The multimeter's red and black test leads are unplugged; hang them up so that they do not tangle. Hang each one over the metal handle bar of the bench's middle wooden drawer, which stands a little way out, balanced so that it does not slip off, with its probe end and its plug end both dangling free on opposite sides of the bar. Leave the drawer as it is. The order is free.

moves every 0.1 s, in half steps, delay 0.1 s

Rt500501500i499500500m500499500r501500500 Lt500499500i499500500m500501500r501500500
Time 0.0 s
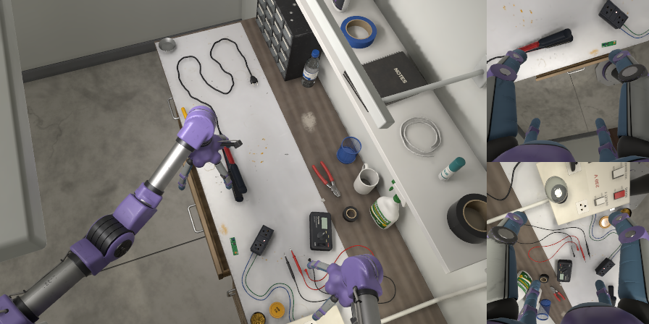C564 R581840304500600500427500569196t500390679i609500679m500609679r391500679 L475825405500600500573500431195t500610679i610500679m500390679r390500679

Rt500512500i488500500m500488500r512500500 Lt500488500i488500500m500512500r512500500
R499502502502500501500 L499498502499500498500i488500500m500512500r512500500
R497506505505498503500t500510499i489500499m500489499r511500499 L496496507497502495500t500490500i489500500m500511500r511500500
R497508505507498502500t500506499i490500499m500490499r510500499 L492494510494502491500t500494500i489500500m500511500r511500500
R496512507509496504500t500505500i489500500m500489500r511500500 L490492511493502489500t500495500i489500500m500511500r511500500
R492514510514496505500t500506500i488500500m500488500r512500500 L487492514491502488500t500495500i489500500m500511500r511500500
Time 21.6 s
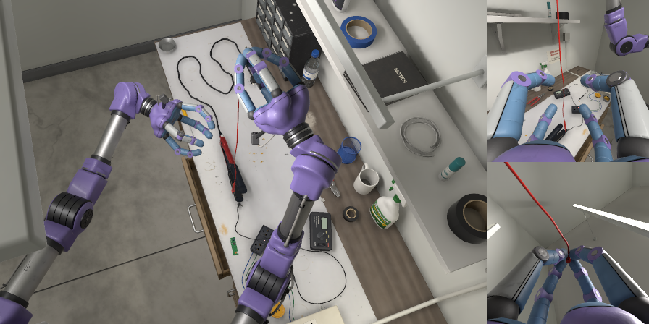C564 R507678398449474582491407465008t500487678i514502678m501515678r486499678 L475791411587518454478430432073t500547679i547500679m500454679r453500679

L564516483498494501500t500496501
Rt500509495i485498491m500488494 L574516481t500497501i498500501m500502501r502500501
L576518476500496500500t500499500i499500500m500501500r501500500
L573516473502496499500t500493497i491500497m500509497r509500497
L563516473502496499500t500497500i497500500m500503500r503500500
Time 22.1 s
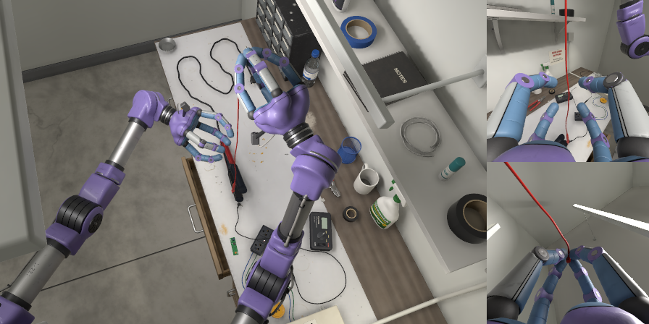C564 R507678398449474582491407465009t500487679i514503678m501515678r486499678 L492794407588517456480430432063t500542679i542500679m500459679r459500679

L552512476t500496499i494500498m500506498r506500498
L537508484t500501502i502500502m500498502r498500502
L522502490500498500500t500497499i495500499m500505499r505500499
L509502496t500501501i503500502m500497502r498500502
Li502500501m500498501r498500501
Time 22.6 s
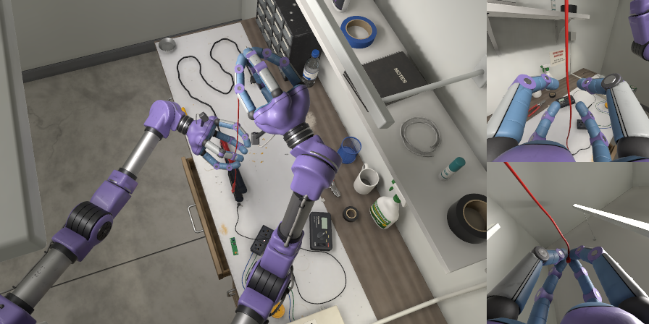C564 R507678398449474582491407465009t500487679i514503678m501515678r486499678 L505797401589518458481430431054t500537678i537500678m500463678r463500678

Lt500502501
L500500500
Lt500495500i495500500m500505500r505500500
hold
Lt500495500i495500500m500505500r505500500
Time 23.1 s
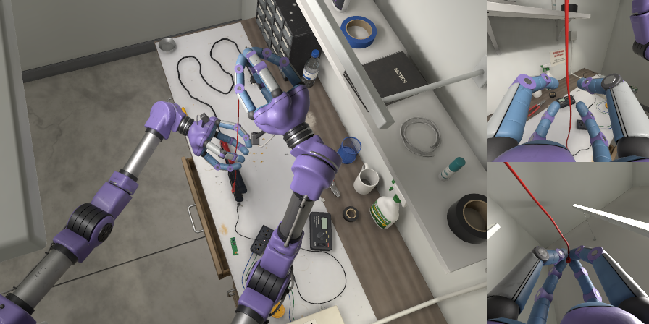C564 R507678398449474582491407465009t500487679i514503678m501515678r486499678 L505797401589518459482430431055t500537679i538500679m500463679r462500679

Lt500495500i495500500m500505500r505500500
Lt500495500i495500500m500505500r505500500
Lt500495500i495500500m500505500r505500500
Lt500495500i495500500m500506500r505500500
Lt500495500i495500500m500505500r505500500
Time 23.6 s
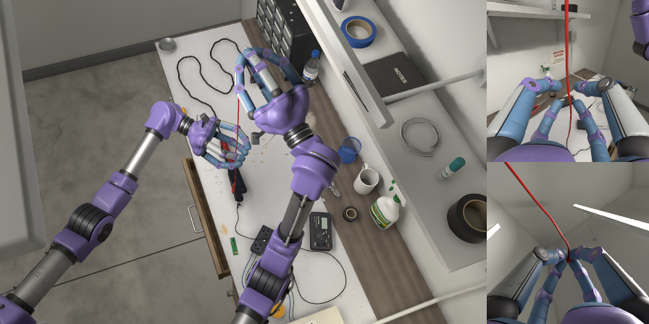C564 R507678398449474582491407465009t500487679i514503678m501515678r486499678 L505797401589518459482430431038t500529679i530500679m500471679r471500679

Lt500495500i494500500m500506500r506500500
Lt500495500i494500500m500506500r506500500
Lt500495500i494500500m500506500r506500500
Lt500495500i494500500m500506500r506500500
Lt500495500i494500500m500506500r506500500
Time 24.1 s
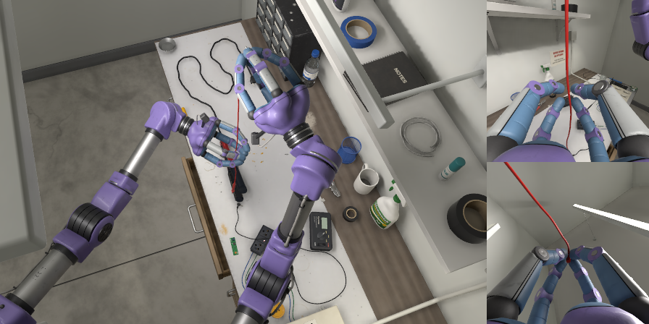C564 R507678398449474582491407465009t500487679i514503678m501515678r486499678 L505798401589518459482430431022t500521679i522500679m500479679r478500679

Lt500495499i494500499m500506499r506500499
Rm499487493 Lt500494500i493500499m500507499r507500499
Lt500495500i494500499m500506499r506500499
Lt500495500i495500500m500505500r505500500
Lt500494500i495500500m500506500r505500500
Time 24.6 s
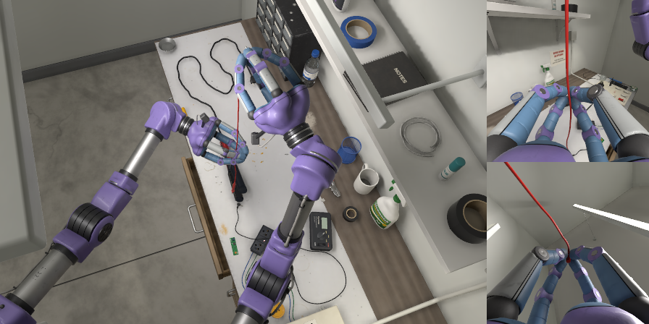C564 R507678398449474582491407465009t500487679i514503678m500515678r486499678 L505798401589518459482430431006t500513679i513500679m500487679r487500679

R502500499 Lt500494499i494500499m500506499r506500499
R513504495497500503500 Lt500496498i494500497m500506497r506500497
R526508487495502505500 L500498500t500493496i491500495m500509495r509500495
R546514478494502508500 Lm500509495r509500495
R562520469490502509500 L500496500t500491496i488500494m500512494r512500494
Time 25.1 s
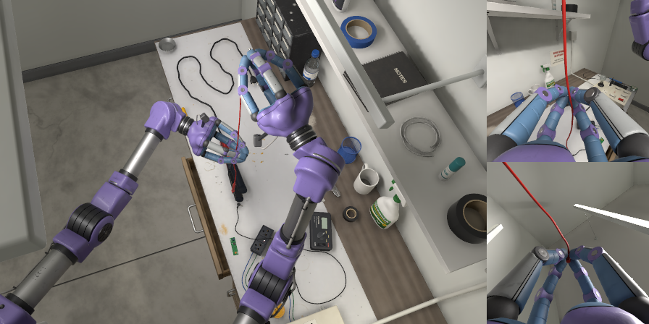C564 R510679397450475583493406467009t500487679i514503678m500515678r486499678 L505797401589518459482430431002t500511680i512500680m500489680r488500680

R579528461487504512500 L500496500t500486493i480500489m500520489r520500489
R586534457483506515500t500510495m499486492r514500492 L498494499t500482489i475500484m500525484r525500484
R588542458481506515500 L498494499m500525484
R585550459481506513500t500511494i483498490m499485491r516501491 L498492499500502500500
R581558460479506514500t500513492i481498488m499483490r518501489 L498492499t500484490
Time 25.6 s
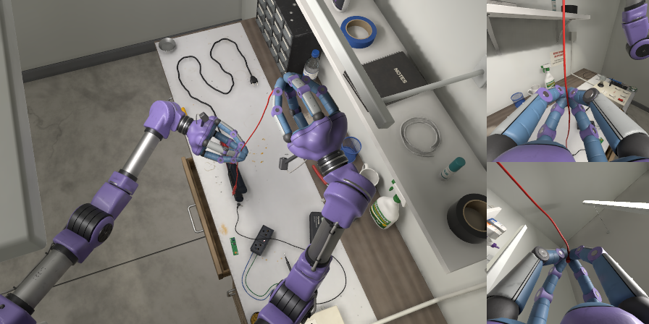C564 R530688387456480588503402480008t500487679i514503678m500515678r486498678 L505796401589518459482430431000t500509680i510499680m500490680r490499680

R575564462477506514500t500514492i480498488m500482489r519501488 L496490499
R570574465475506515500 L496490499
R562580469475506515500t500513492i481497488 L496490501500502500500
R555586473473504515500 L496488499
R550590477473504515500 L496486499
